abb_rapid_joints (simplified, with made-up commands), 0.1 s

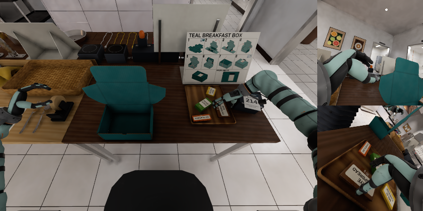R joints 44 60 -35 68 135 -96 -58, 502 -352 823, 0 0 -100, 0 100 0, 79, tips 13 -7 104, 18 85 105, 4 85 105. L joints -3 38 34 98 150 -70 -1, 418 414 1018, 35 -92 -20, -81 -19 -56, 37, tips 13 -14 104, 18 -64 105, 4 -64 105. Torso joints 237. Base. Head 0 47. Camera 139 0 1350, 57 0 -82, 0 -100 0
T_ROB_R: MoveAbsJ [43.7,59.5,-34.9,68.0,134.8,-95.6,-57.9], v10, fine, tool0;
T_ROB_R: g_MoveTo 79.1;
T_ROB_R: Set_thumb [12.6,-6.6,104.5];
T_ROB_R: Set_index [17.5,85.3,105.5];
T_ROB_R: Set_middle [3.8,85.0,105.3];
T_ROB_L: MoveAbsJ [-2.6,38.3,34.0,98.4,150.1,-69.5,-1.0], v10, fine, tool0;
T_ROB_L: g_MoveTo 37.1;
T_ROB_L: Set_thumb [12.5,-14.4,104.4];
T_ROB_L: Set_index [17.8,-64.2,105.3];
T_ROB_L: Set_middle [3.8,-64.0,105.2];
Set_torso [236.5];
Set_base [0.0,0.0,0.0];
Set_head [0.0,47.4];

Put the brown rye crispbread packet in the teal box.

T_ROB_R: MoveAbsJ [43.3,57.6,-35.0,65.1,133.5,-95.3,-60.6], v150, fine, tool0;
T_ROB_R: g_MoveTo 79.7;
T_ROB_R: Set_thumb [12.7,-6.0,104.4];
T_ROB_R: Set_index [18.0,86.2,105.4];
T_ROB_R: Set_middle [3.7,85.4,105.3];
T_ROB_L: g_MoveTo 37.4;
T_ROB_L: Set_thumb [12.7,-14.2,104.4];
T_ROB_L: Set_index [17.7,-63.7,105.3];
T_ROB_L: Set_middle [3.8,-64.2,105.3];
Set_base [0.1,-0.2,0.0];
